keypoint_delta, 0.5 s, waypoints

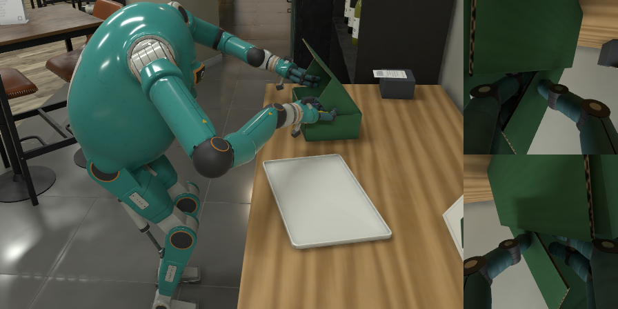R 276 603 1299, 77 20 60, -59 -14 80, 18, tips 0 -19 145, 12 17 147, -12 16 147. L 271 599 1523, 86 23 -46, 45 11 89, 0, tips 0 5 144, 12 -9 148, -12 -9 147. Base. Camera 1487, -2 50 86, 100 3 0

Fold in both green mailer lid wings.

R476449476490541499465524525t500491500i500510500m500510500 L501502500498500499498500499t500482491i500523487m500520489 B500500500
